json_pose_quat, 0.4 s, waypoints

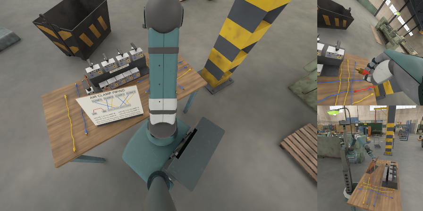R 480 -488 1293, 8 -3 -100, 58 -81 7, 9, tips 15 32 124, 22 56 126, 5 57 125. Base. Head -51 63. Camera -21 123 1811, 28 -35 -89, -78 -62 0
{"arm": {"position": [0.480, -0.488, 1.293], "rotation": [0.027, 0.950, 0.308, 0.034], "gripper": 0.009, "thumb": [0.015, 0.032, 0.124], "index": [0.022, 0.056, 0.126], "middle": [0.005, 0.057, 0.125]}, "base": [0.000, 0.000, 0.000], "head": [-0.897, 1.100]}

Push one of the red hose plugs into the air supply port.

{"arm": {"position": [0.480, -0.489, 1.293], "rotation": [0.027, 0.951, 0.308, 0.033], "gripper": 0.000, "thumb": [0.018, 0.055, 0.116], "index": [0.020, 0.039, 0.118], "middle": [0.004, 0.051, 0.121]}, "head": [-0.896, 1.100]}
